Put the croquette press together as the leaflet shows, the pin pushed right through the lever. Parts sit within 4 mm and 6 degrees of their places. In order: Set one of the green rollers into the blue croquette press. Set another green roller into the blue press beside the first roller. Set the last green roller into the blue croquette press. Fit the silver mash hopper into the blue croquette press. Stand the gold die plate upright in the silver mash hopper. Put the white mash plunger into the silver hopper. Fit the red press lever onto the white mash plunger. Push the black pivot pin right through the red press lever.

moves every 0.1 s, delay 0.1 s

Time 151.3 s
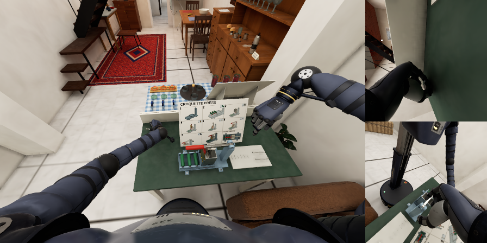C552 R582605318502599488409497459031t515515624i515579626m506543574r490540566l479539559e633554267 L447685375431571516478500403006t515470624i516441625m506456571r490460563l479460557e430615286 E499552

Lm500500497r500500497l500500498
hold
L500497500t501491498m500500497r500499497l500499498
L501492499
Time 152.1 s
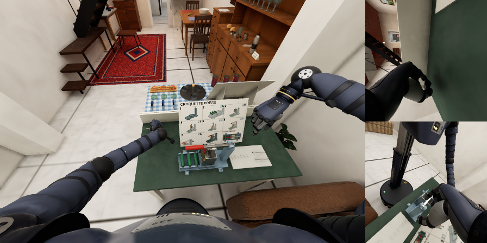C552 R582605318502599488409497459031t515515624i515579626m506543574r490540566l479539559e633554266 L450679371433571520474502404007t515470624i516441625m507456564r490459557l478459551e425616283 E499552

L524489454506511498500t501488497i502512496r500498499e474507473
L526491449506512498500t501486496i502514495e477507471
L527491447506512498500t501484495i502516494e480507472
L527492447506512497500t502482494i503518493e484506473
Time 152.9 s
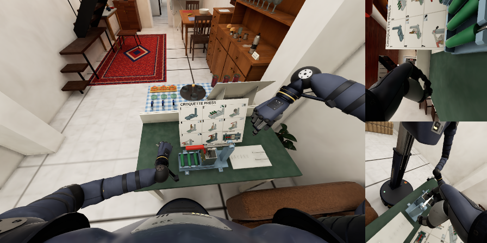C552 R582605318502599488409497459031t515515624i515579626m506543574r490540566l479539559e633554267 L473670328453570554443522421006t515469624i516441625m507455563r490457556l478458551e407621261 E499552

L538488460505512496500e505507487
L542487464505513495500e510508490
L545486467505513495500e513509493
L545486468504513495500e516509495
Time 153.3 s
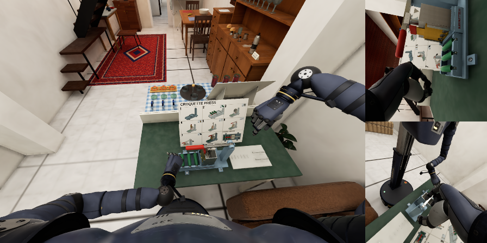C552 R582605318502599488409497459031t515515624i515579626m506543574r490540566l479539559e633554267 L490664312469568567431532435006t515469624i516441625m507455563r490457556l478458551e408624255 E499552

L546485468504513495500t502484495i503516494e518509496
L546485468504512494500t501490498i502510497e519509497
L545485469504512494500t501492498i502508497e521508497
L545485470504513494500e521507498
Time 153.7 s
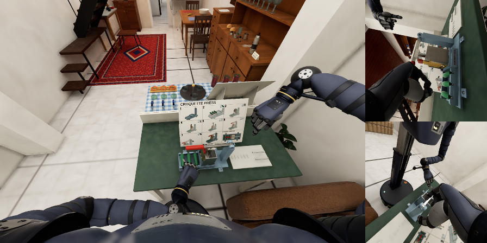C552 R582605318502599488409497459031t515515624i515579626m506543574r490540566l479539559e633554267 L511657298488565575423542451007t515469624i516441625m507455563r490457556l478458551e416628253 E499552

L545485471504513494500i501508497e522507500
L545485475503513494500t501490497i501510497e524506502
L546485486502513494500t501492498i501509498e525504508
L546485498502513493500t501491497i501510497e525501516
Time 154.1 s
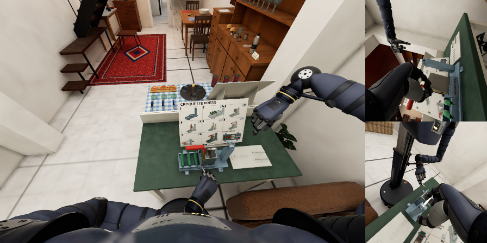C552 R582605318502599488409497459031t515515624i515579626m506543574r490540566l479539559e633554267 L532651286508561579420551469007t515469624i516440625m507455563r490457556l478458551e426631252 E499552

L546484511502513493500t501488497i502512496e525497524
L546484521501513493500t501486496i502514495e525494529
L542485526501512493500t501484495i502516494e523492530
L537487526501510494500t501482494i502518493e521490527
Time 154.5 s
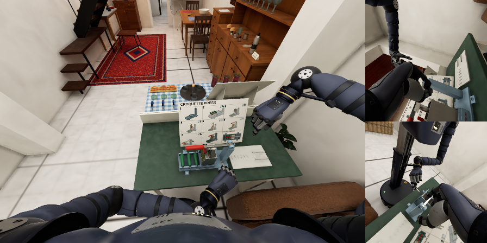C552 R582605318502599488409497459031t515515624i515579626m506543574r490540566l479539559e633554266 L553644291529557577421560486006t515469624i516441625m507455563r490457556l478458551e438630261 E499552

L527491522500508496500t502480493i504519492e515491521
L516494517500505497500e509493515
L506496511
L501498506500501499500t501487496i499513495
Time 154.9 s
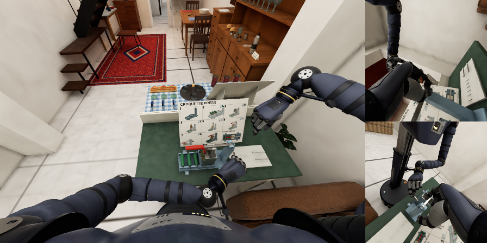C552 R582605318502599488409497459031t515515624i515579626m506543574r490540566l479539559e633554266 L564640299539554574423564494005t515468624i519441625m507455563r490457556l478458551e445627270 E499552

L499500503t501494499i498507498
Lt501498500i499502500
Lt500505503i498494503m500501511r501503510l501503508
L500500500t500501502i499497503
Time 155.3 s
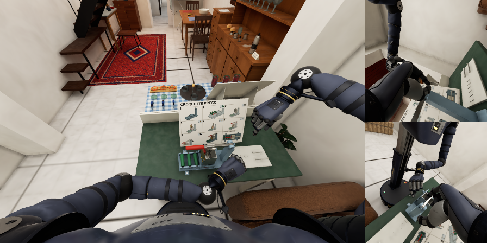C552 R582605318502599488409497459031t515515624i515579626m506543574r490540566l479539559e633554266 L564640301540554574424564494000t515461622i517449623m507455563r490458556l478458551e445626272 E499552

Lt500499502i499499502r500501508
Lt500496500i500504500l500500502
Lt500495500m500500501
Lt501495498i501506498
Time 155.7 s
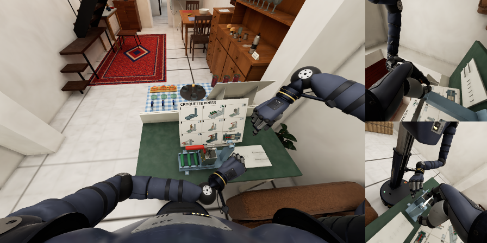C552 R582605318502599488409497459031t515515624i515579626m506543574r490540566l479539559e633554266 L564640301540554574424564494000t515461624i516447626m507456574r490460566l479461559e445626271 E499552

Lt502487495i503514495m500500498r500500497l500500498
Lt502486495i503515495m500500497l501500497
Lt500495499i500505498m500500497r500500497l501499497
Rt500505500i500495500 L499498499t500497499i498503498m500500497r500500497l501499497
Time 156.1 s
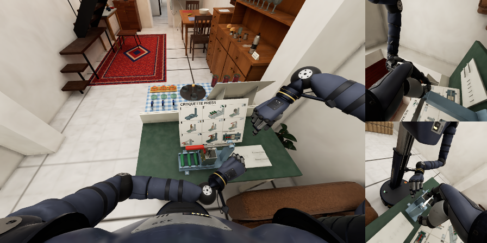C552 R582605318502599488409497459031t515515624i515579626m506543574r490540566l479539559e633554266 L564640301540554574424564494000t515460624i519451625m507456571r490460563l479461557e445626271 E499552

L498495498t500497499i498499500m500500497l500499498
Rt500505500i500495500 L494490499499499499500m500500499r500499500l500500501
Ri500496500 L486483503498498498500m500500502r500500502
R500502498499500500500t501509499i501490498m500500498r500500498l500500499 L477478509497496497500m500500503l500501502
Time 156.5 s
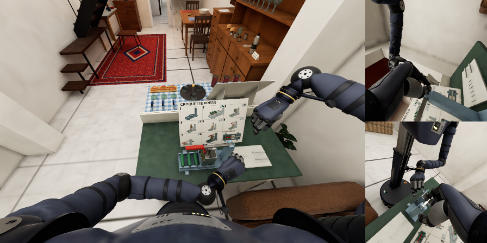C552 R582605318502599488409497459023t515520624i515573626m506543574r490540566l479539559e633554266 L562637300540555574424565493000t514462625i517450625m507456569r490459562l479460556e444626272 E499552

R502507495497500500500t500501500i500498500m500501500r500500499l500500501 L467475517496493495500r500500502l500501502e475496504
R506515490493499501500i500503500r500500501l500500501 L460474523494491494500m500500502e470494505
R511526484488498501500i499505501r500500501 L457474528493491493500e468492504
R515536478484498501500m500500501 L456473530493490493500e468491503
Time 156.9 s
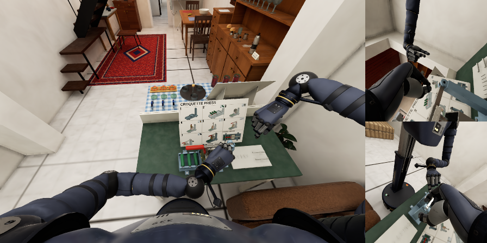C552 R584610315501598480409492459020t515522624i516571625m506544574r490540566l479539560e634555266 L547626309537558573431569480000t514462625i517450625m507456572r490459564l478461558e434625273 E499552

R517543473481497502500 L455473530493490493500e469490503
R518547469480497501500 L455474530494490493500e469488503
R517547467481498500500 L455474530494490493500e470487504
R513546465483499497500 L454474530494490493500e471485503
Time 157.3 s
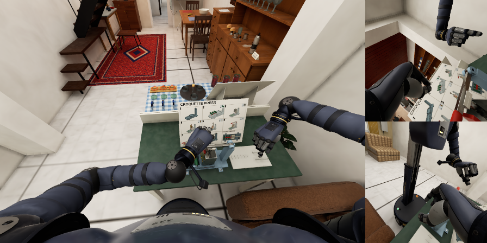C552 R592631299500587450411477460022t515521624i515573626m507544574r490540566l479539560e632563269 L525613324532562572445574461000t514462625i517450625m507456573r490459564l478461558e416618275 E499552

R508544462487501492500 L454474530494490492500e471484502
R502542459491503487500 L455473530495490491500e472483501
R497540456495505483500 L455474529496490491500i500499500
R494538454498506481500 L454474529496490492500t500496499
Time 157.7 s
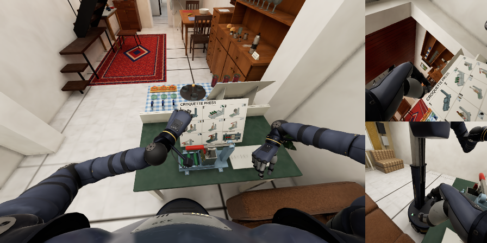C552 R594648283510577437407484466022t515521624i515573626m507544574r490540566l479539560e631568268 L507603335530564571459576449000t514462625i517450625m507456573r490459564l478461558e406613276 E499552

R493538453499506480500 L454474529496490492500
R492538454499506480500 L455473529496490491500e476479500
R492538454498506480500 L455474530496490491500i500498500e477477500
R489537455499505483500 L456476529496491491500t500497499e479479498
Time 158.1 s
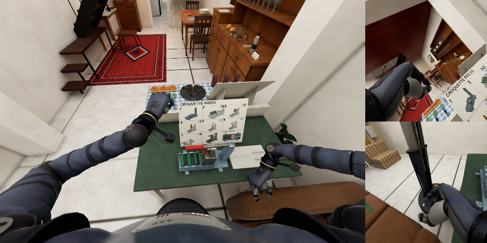C552 R592664263527570433404513475022t515521624i515573626m507544574r490540566l479539560e633571263 L487592349528565571477576439000t514461625i517450625m507456573r490459564l478461558e395604276 E499552

R484536457501504489500 L461478526497492492500e483482499
R478534458503502495500 L469482520498493494500
R471531459505500502500e492519503 L480488513498495496500
R467530461506498507500 L489493507499497498500i500499500
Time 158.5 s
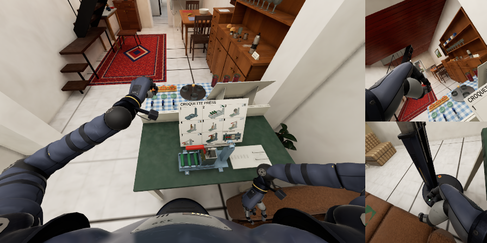C552 R584680244533566433406526479022t515521624i515573626m507544574r490540566l479539560e631578263 L472583359527565571492575434000t514462625i517450625m507456573r490459564l478461558e388596275 E499552

R465530462506498509500
R464530462506498509500
R465529462507497509500
R465529462507497510500
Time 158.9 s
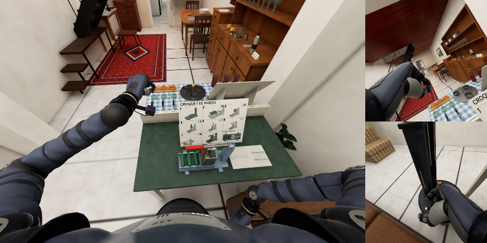C552 R566695225526576441404515477022t515521624i515573626m507544574r490540566l479539560e623593264 L470582360527565571494574433000t514462625i517450625m507456573r490459564l478461558e387595275 E499552

R464529462506498510500e478534495 L500500500
R465531463506498509500
R468532466506498508500
R473533471505499507500 Li500498500
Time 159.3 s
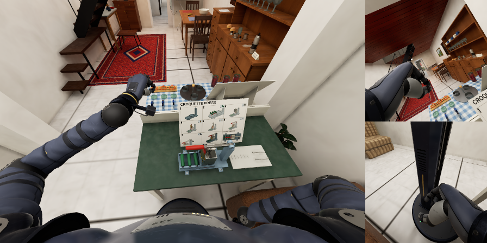C552 R552707211519583448403505474022t515521624i515573626m507544574r490540566l479539560e615605262 L470582360527565571494574434000t514462625i517450625m507456573r490459564l478461558e387595275 E499552

R481533479504499506500
R489529487
R495521495
R499513499501500501500
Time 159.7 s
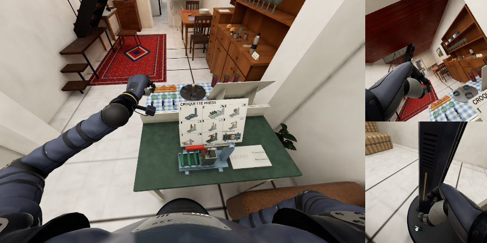C552 R544721204514586451404500473022t515521624i515573626m507544574r490540566l479539560e605617254 L470582360527565571494574434000t514462625i518450625m507456573r490459564l478461558e387595275 E499552

hold
R500501500
hold
hold
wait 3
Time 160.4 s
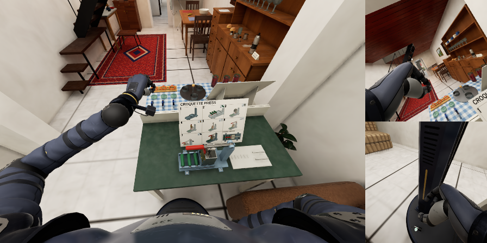C552 R544723204513587452404500473022t515521624i515573626m507544574r490540566l479539560e604619251 L470582360527565571494574434000t514462625i518450625m507456573r490459564l478461558e387595275 E499552

hold
hold
hold
hold
hold
hold
hold
hold
Li500498500
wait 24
R500501500 L500501500
R500504500e499504503 L500503500e500503500
R500507500e499508504 L500507500e500507500
R500511501e500511502 L500511500e500511500
R500514500e500515500 L500515500e500515500
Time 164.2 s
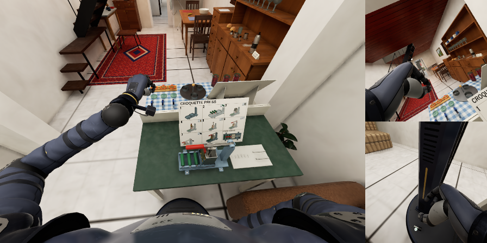C552 R544723204513587452404500473022t515521624i515573626m507544574r490540566l479539560e603618252 L470582360527565571494575434000t514462625i518450625m507456573r490459564l478461558e387594275 E499552

R500518499e500519500 L500519500e500519500
R500522499e499521499 L500522500e500521499
R500525500e498523496 L500525500e500522498
R500525500e498523496 L500525500e500523498
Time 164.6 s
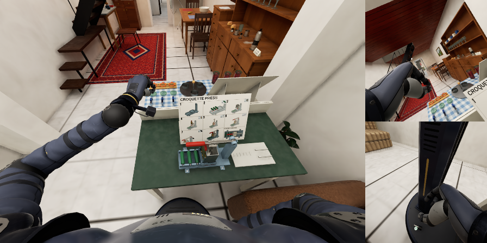C552 R544724204513587452404500473022t515521624i515573626m507544574r490540566l479539560e603618252 L470583360527565571494575434000t514462625i518450625m507456573r490459564l478461558e387594275 E499552

R500522500e500521499 L500521500e500522499
R500519500e500520501 L500519500e500520500
R501519500e500519501 L500519499e500519500
R501520500e500520499 L500520499e500520499
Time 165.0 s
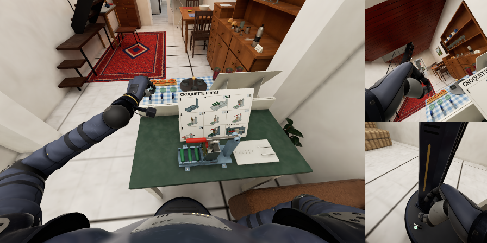C552 R544725204513587452404500473022t515521624i515573626m507544574r490540566l479539560e602619251 L470584360527565571494575434000t514462625i518450625m507456573r490459564l478461558e387595275 E499552

R500520500e500520500 L500519500e500520500
R500520500e500520500 L500520500e500520500
R499519500e500520500 L500520500e500520500
R500519500e500520500 L500520500e500519500
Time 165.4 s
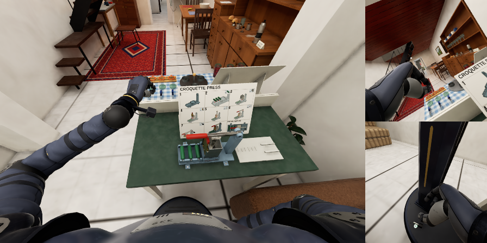C552 R544725204513587452404500473022t515521624i515573626m507544574r490540566l479539560e602619251 L470584360527565571494575434000t514462625i518450625m507456573r490459564l478461558e387595274 E499552

R500519500e500519501 L500519500e500519501
R500519500e501519501 L500518500e500519501
R500520500e500521500 L500520500e500520500
R501521500e500520500 L500520500e500521500
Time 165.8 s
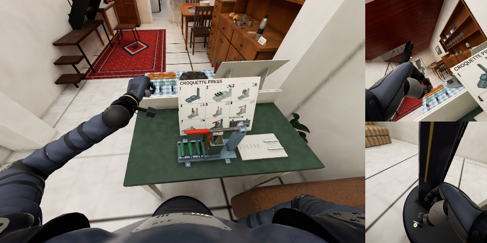C552 R544725204513587452404500473022t515521624i515573626m507544574r490540566l479539560e602619251 L470584360527565571494575434000t514462625i518450625m507456573r490459564l478461558e387595275 E499552

R500520500e500520500 L500520500e500520500
R500519500e500520500 L500519500e500519500
R500520500e500520499 L500520500e500520500
R500520500e500520500 L500520500e500520500
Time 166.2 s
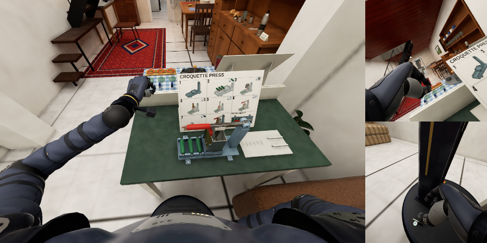C552 R544725204513587452404500473022t515521624i515573626m507544574r490540566l479539560e602619251 L470584360527565571494575434000t514462625i518450625m507456573r490459564l478461558e387595274 E499552

R500519500e500520501 L500519500e500520500
R500519500e500520500 L500520500e500520500
R500521500e500520499 L500521500e500520500
R500521500e500521499 L500521500e500520500
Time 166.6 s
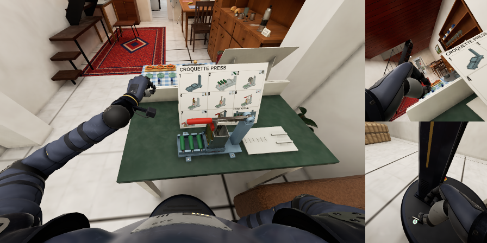C552 R544725204513587452404500473022t515521624i515573626m507544574r490540566l479539560e603619251 L470584360527565571494574434000t514462625i518450625m507456573r490459564l478461558e387595274 E499552

R500520500e500520501 L500520500e500520500
R500519500e500520501 L500519500e500520500
R500519500e500520500 L500519500e500520500
R500519500e500520500 L500519499e500520500
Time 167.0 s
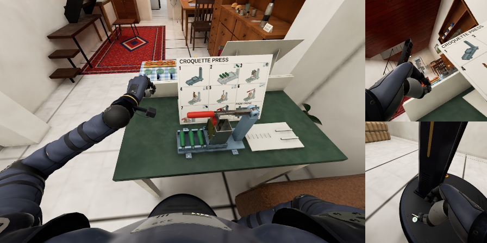C552 R544725204513587452404500473022t515521624i515573626m507544574r490540566l479539560e602619251 L470584360527565571494575434000t514462625i518450625m507456573r490459564l478461558e387595274 E499552

R500520500e500520500 L500520499e500520500
R500520500e500520500 L500520500e500520500
R500520500e500520500 L500520500e500520500
R500518500e501519501 L500518500e500519501
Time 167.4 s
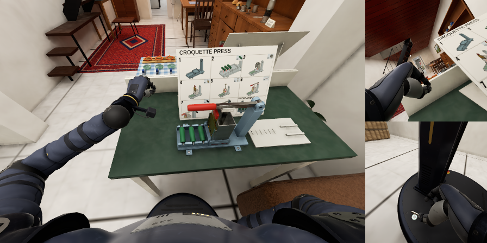C552 R544725204513587452404500473022t515521624i515573626m507544574r490540566l479539560e602619251 L470584360527565571494575434000t514462625i518450625m507456573r490459564l478461558e387595274 E499552

R500515500e503518503 L500515500e500517503
R500511500e503514504 L500511500e500514503
R500507500e501509502 L500507500e500508501
Le500503500
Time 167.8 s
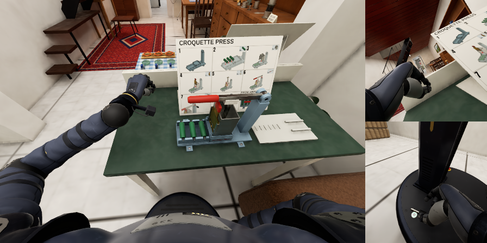C552 R544723204513587452404500473022t515521624i515573626m507544574r490540566l479539560e603618252 L470582360527565571494574434000t514462625i518450625m507456573r490459564l478461558e387594275 E499552

hold
R500501500
hold
hold
hold
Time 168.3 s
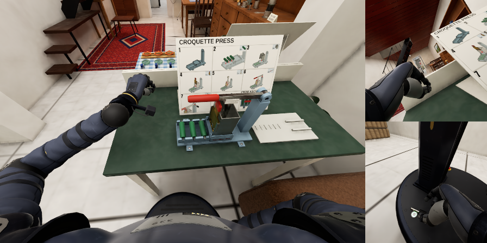C552 R544723204513587452404500473022t515521624i515573626m507544574r490540566l479539560e603619252 L470582360527565571494574434000t514462625i518450625m507456573r490459564l478461558e387595275 E499552

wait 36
R500504500t500501500i500498500
R501508500500501500500t500506499i500493499m500500499r500500499l500500499
R502513500500502500500t500502500i500498500m499500500r500501500
R503517500500502499500r500500501
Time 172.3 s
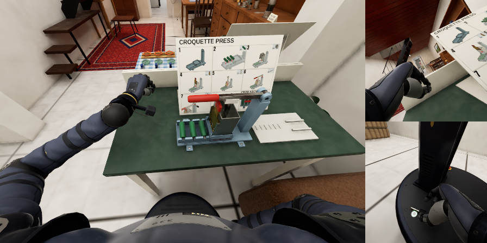C552 R545726204513587452403500474017t515524624i515569625m507544574r490540566l479539560e602620249 L470582360527565571494574434000t514462625i518450625m507456573r490459564l478461558e387595275 E499552

R501517500500502499500m500500501r500500501
R500514500
R501509500500501500500
R500505500
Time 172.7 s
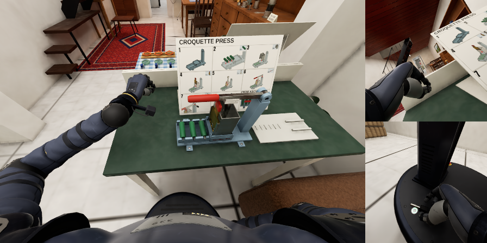C552 R545732204512586451403501476018t515524624i515570626m506544574r490540566l479539559e599623245 L470582360527565571494574434000t514462625i518450625m507456573r490459564l478461558e387595275 E499552

hold
hold
hold
hold
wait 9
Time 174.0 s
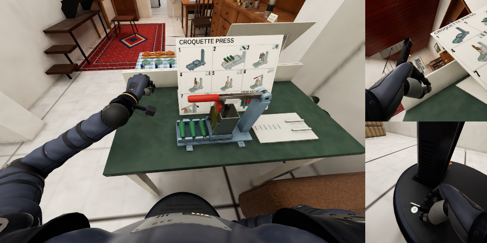C552 R545733204512586451403500477018t515524624i515570626m506544575r490540566l479539559e598624244 L470582360527565571494574434000t514462625i518450625m507456573r490459564l478461558e387595275 E499552

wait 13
R500501500 L500501500
hold
R500501500 L500501500
hold
hold
hold
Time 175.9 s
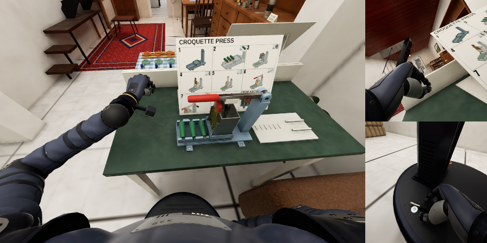C552 R545734204512586451403500477018t515524624i515570626m506544575r490540566l479539559e598624244 L470582360527565571494574434000t514462625i518450625m507456573r490459564l478461558e387595275 E499552

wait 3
Rt500505500i500494500
hold
Rt500505500i500493499
Rt500504500i500493500
Rt500504500
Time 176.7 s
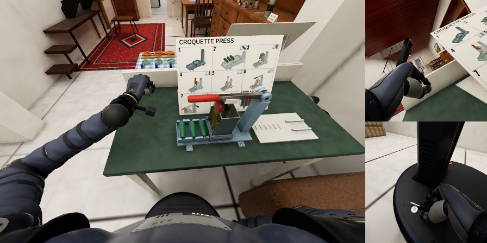C552 R545734204512586451403500477010t515529624i515563625m506544575r490540566l479539559e598624244 L470582360527565571494574434000t514462625i518450625m507456573r490459564l478461558e387595275 E499552

Rt500504500
Rt500504499i501495498m500500499r500500499
Rt501511496i502488495m500500497r500500497l500500498
Rt501517494i503482493l501500497
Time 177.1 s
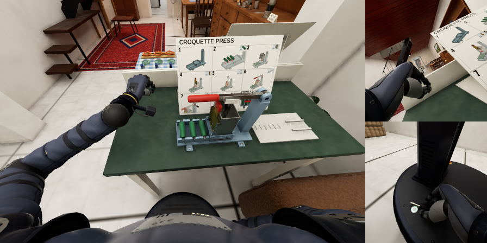C552 R545733204512586451403500477005t516531624i516559625m506544573r490540565l478539559e598624244 L470582360527565571494575434000t514462625i518450625m507456573r490459564l478461558e387595275 E499552

Rt501518494m500500497r500500497
Rm500500497r500500497l501501498
Rm500500497r500500497l501501498
Rm500500497r500500497l500500498
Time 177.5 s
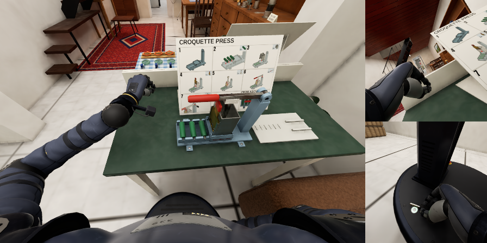C552 R545733204512586451403500477001t516534623i516556624m506544570r490540562l479540556e598624244 L470583360527565571494575434000t514462625i518450625m507456573r490459564l478461558e387595275 E499552

Rm500500497r500500497l500500498
hold
Rm500500497r500501497l500501498
hold
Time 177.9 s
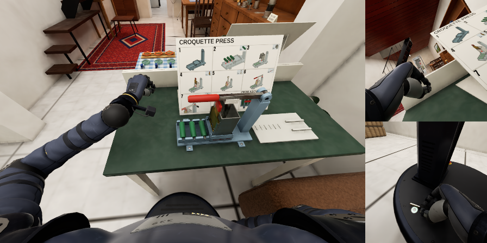C552 R545733204512586451403500477001t516534623i516556624m507544567r490540559l479540553e598624244 L470583360527565571494574434000t514462625i518450625m507456573r490459564l478461558e387595275 E499552

Rm500500497l500501498
Rr499501499
hold
hold
Rm500501499r500502499
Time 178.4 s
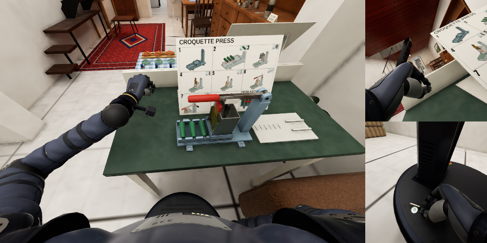C552 R545733204512586451403500477001t516534623i516556624m507544564r490541557l478541551e599624244 L470583360527565571494574434000t514462625i518450625m507456573r490459564l478461558e387595275 E499552

Rt497489500i500504500
Rt496485501
Rt494481502i499508502
Rt495481501i498508502
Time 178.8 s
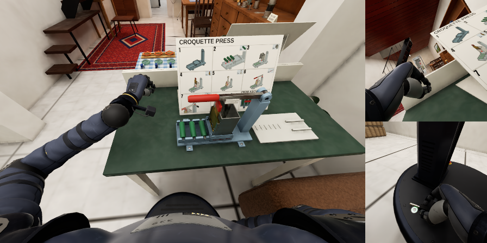C552 R545733204512586451403501477011t514526624i516559624m507545563r490543556l478541551e598624244 L470582360527565571494574434000t514462625i518450625m507456573r490459564l478461558e387595275 E499552

R500500500t496484500i499508502
Rt497486499i501508501
Rt498489499i502509501
Rt499491499i502509501
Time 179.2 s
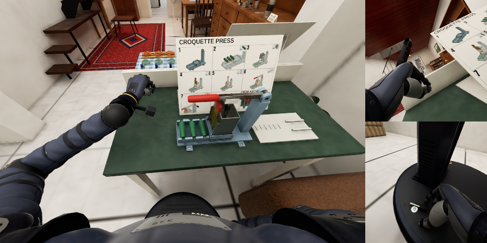C552 R545734204512586451403501477040t508502624i516571627m507545563r490543556l478541551e598624244 L470582360527565571494575434000t514462625i518450625m507456573r490459564l478461558e387595275 E499552

Rt499492499i503509501
Rt499492498i503508500
Rt499492498i503508500
Rt499492498i502508500
